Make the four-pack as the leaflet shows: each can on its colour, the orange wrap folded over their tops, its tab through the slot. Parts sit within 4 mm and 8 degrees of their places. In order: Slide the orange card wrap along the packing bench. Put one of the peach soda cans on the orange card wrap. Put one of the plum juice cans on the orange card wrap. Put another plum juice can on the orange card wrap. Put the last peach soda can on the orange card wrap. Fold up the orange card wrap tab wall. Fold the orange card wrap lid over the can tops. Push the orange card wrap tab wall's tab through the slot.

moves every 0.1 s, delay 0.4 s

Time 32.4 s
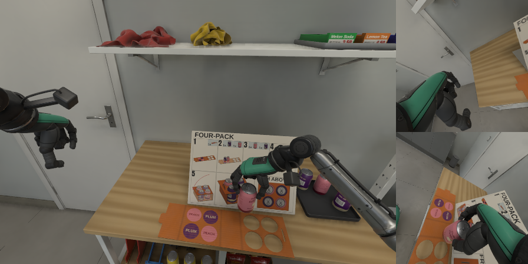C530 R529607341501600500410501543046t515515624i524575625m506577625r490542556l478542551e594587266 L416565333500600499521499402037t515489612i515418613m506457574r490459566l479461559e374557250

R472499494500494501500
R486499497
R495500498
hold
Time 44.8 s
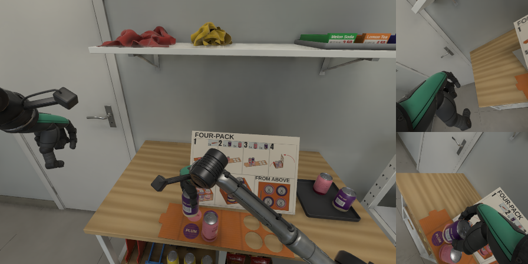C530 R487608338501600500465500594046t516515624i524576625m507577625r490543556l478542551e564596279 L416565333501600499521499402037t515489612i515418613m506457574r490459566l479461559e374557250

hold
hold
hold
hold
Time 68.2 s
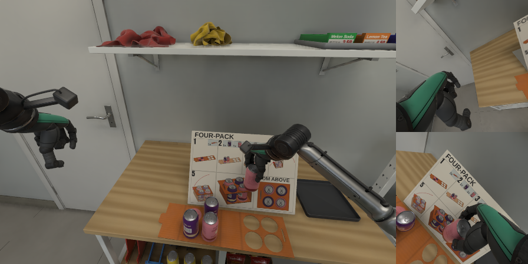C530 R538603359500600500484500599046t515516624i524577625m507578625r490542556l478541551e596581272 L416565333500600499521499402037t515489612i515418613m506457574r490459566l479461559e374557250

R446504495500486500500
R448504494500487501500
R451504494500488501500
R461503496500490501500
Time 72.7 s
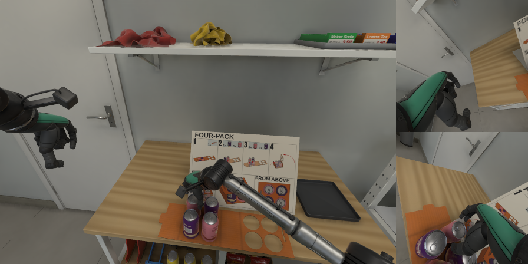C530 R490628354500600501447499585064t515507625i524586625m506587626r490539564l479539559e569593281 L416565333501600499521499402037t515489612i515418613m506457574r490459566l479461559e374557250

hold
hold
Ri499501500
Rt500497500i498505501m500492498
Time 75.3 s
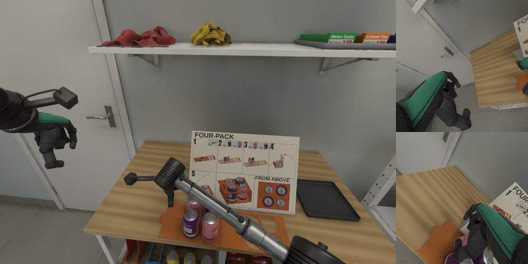C530 R470622351499600500490500599032t515514610i515580614m506544574r490540566l478539559e544593284 L416565333500600499521499402037t515489612i515418613m506457574r490459566l479461559e374557250

R490525498500507500500t500504499i500497500m500500497r500500497l500500498e490496502
R491523499500506500500t499500500i500500499m499500500r500501500l500499500e492494505
R493518499500504501500t500502500i500498498m500500499r500500499l500500499e493493505
R497509500t500498500i500501497m500500502r500500502l500500501e498494505
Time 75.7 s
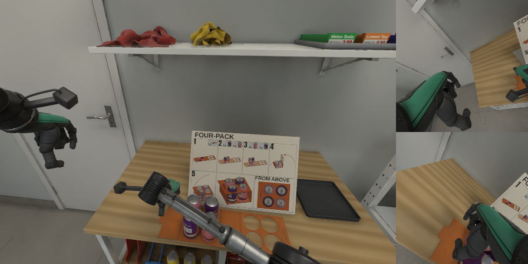C530 R463633350500600500505500600032t516515608i515581612m506543574r490540566l479539559e536594282 L416565333501600499521499402037t515489612i515418613m506457574r490459566l479461559e374557250

R499502500500501500500i500500498r500500501e501495505
Ri500500498m500500501e502496505
hold
hold
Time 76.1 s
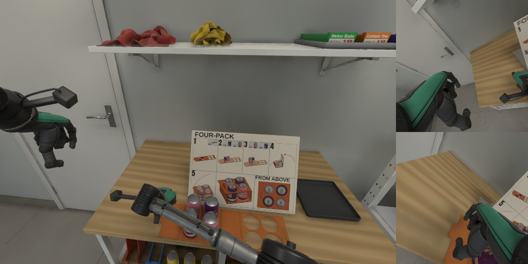C530 R460643350500600500513500599029t515517607i515578610m506543573r490540565l479539559e532592283 L416565333501600499521499402037t515489612i515418613m506457574r490459566l479461559e374557250

hold
R501510500e502498503
R501520500e502496505
R502523501e500495505
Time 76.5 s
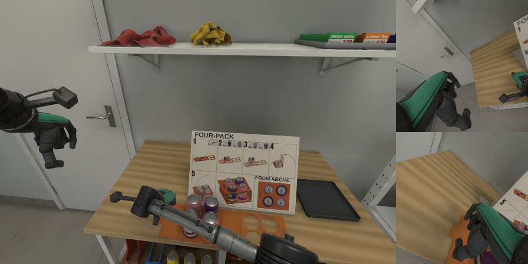C530 R459644350500600500514500599030t516516607i516578608m506543574r490540566l479539559e532590285 L416565333501600499521499402037t515489612i515418613m506457574r490459566l479461559e374557250

R500520501e499494503
R500516500e498495503
R500512499e499497502
R500506500
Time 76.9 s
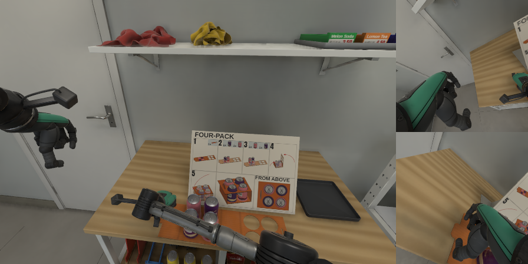C530 R460648350500600500514500599030t516515607i516578608m506543574r490540566l479539559e532589286 L416565333501600499521499402037t515489612i515418613m506457574r490459566l479461559e374557250

R500503500
Rt501500500
hold
hold
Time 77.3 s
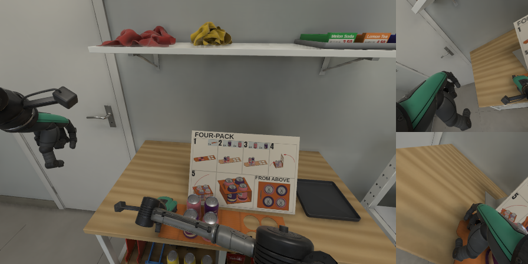C530 R460655350500600500514500599030t515515607i516578608m506543574r490540566l479539559e532587288 L416565333501600499521499402037t515489612i515418613m506457574r490459566l479461559e374557250

R501504500t502500500
R501505500t502502499i501497500e501498502
R501505500500500500500t502504499i501495500e500497502
Rt501505499
Rt501505500i500495501
R500504499i500496501
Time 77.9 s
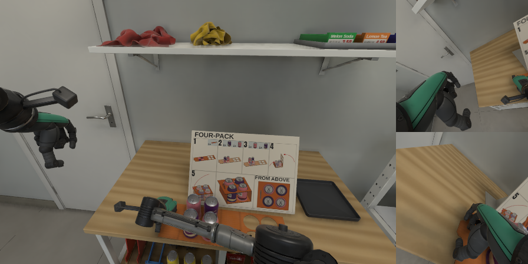C530 R460655350500600500514500599030t515516607i516578608m506543574r490540566l479539559e531587288 L416565333501600499521499402037t515489612i515418613m506457574r490459566l479461559e374557250

Ri500496501
Rt500498500i500500501
Rt500501500i500497500m500500499r500500499l500500499
Rt500503499i501495499m500500497r500500497l500500497
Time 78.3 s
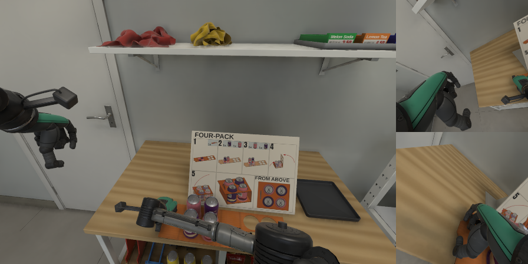C530 R460655350500600500514500599024t516520606i517574607m506543574r490540566l479539559e532586289 L416565333501600499521499402037t515489612i515418613m506457574r490459566l479461559e374557250

Rt500505499i501494499l501500497
R500503498i501493499m500500497r500500497
R500499499t500506499m500500497r500500497l501501498
R501494499500500501500m500500497l501500498
R501489499500500503500m500500497r500500497l500500498
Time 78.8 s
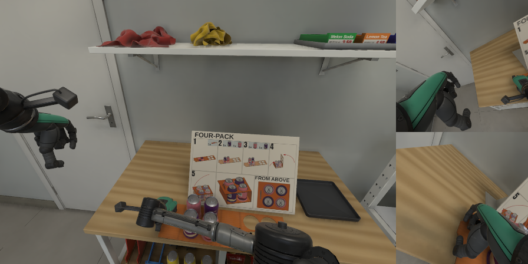C530 R460655351500600501514499599023t516521606i517573607m506544572r490540564l478539558e531586289 L416565333501600499521499402037t515489612i515418613m506457574r490459566l479461559e374557250

R502486499500500504500m500500497r500500497l500500498
R503486499501500504500
R504485499501500504500m500500497r500501497l500501498
R504487499500500503500
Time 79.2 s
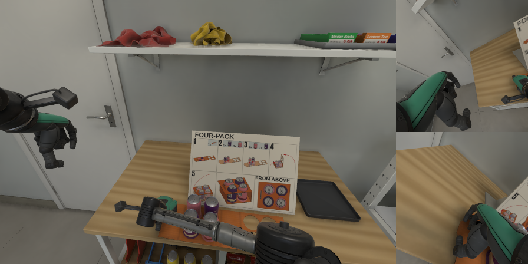C530 R460654350499600501514500599022t516521607i517572608m506544569r490540561l479540555e532586288 L416565333501600499521499402037t515489612i515418613m506457574r490459566l479461559e374557250

R504489499500499503500t501504499i501495498
R503493499t500502499i500498499m500500501r500500501l500500501
R502495499500499501500t500499500i500501500m500500502
R500498495500493500500i500502500r500499501l500499501
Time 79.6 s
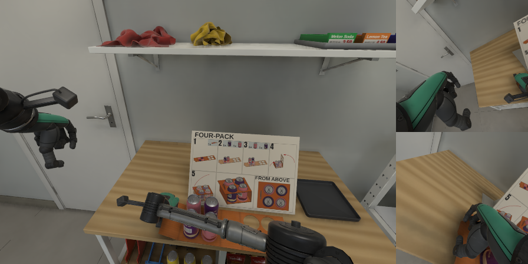C530 R461648350493600501514500599022t516521607i517572608m506544565r490541558l479540552e538587289 L416565333501600499521499402037t515489612i515418613m506457574r490459566l479461559e374557250

R500500491501486499500t499494500i499506500m500500503r500500502l500500502
R501503488501482498500t499495500i499506500m500500505r500500502l500500502
R500502488501482498500m500500506r499501504l500500502e517498503
R500502488500481498500m500500505r499500504l500500502
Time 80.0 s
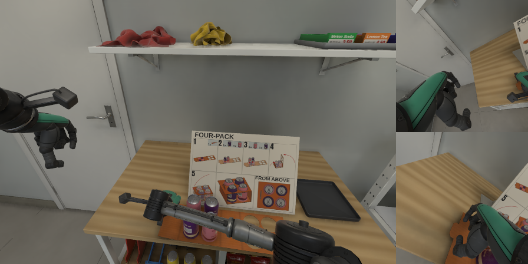C530 R462646350491600501513500599021t517521606i517571607m506544566r491541558l478541553e542587290 L416565333501600499521499402037t515489612i515418613m506457574r490459566l479461559e374557250

R500502488500481497500
R500502487500481497500r500500502l500500502
R499502487501481498500m500500501r500500502
R499502488501481498500r500500502l500500502
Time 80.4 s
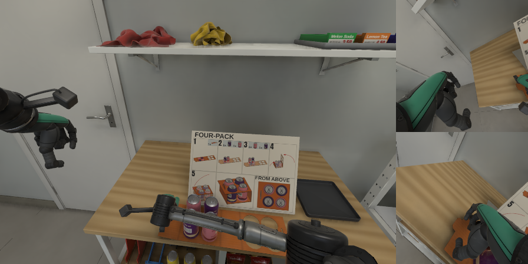C530 R462647345493600501488498599030t516516607i516578608m506543572r490541561l478540555e548587290 L416565333501600499521499402037t515489612i515418613m506457574r490459566l479461559e374557250

R500502488500481498500
R499501489500483498500r500500501l501500501
R500501490500486498500e508493504
R499501493500491499500l501499501
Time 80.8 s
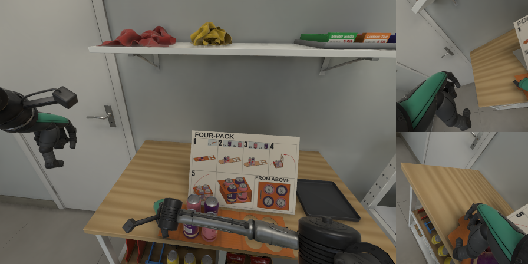C530 R462647340497600500464499593030t516516607i516578608m506543574r490541564l478540557e554586291 L416565333501600499521499402037t515489612i515418613m506457574r490459566l479461559e374557250

R500500498
hold
hold
hold
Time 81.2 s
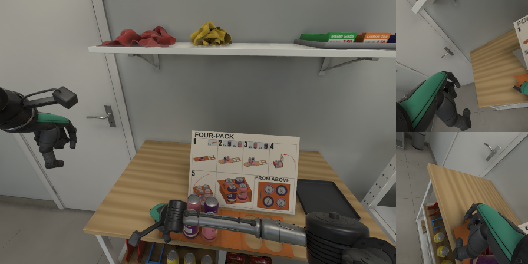C530 R462648335500600500441500581030t516516607i516578608m506543574r490541566l479540559e558584292 L416565333501600499521499402037t515489612i515418613m506457574r490459566l479461559e374557250

R501507500
R501514499
R500517499500499500500
R499514500
R500509500
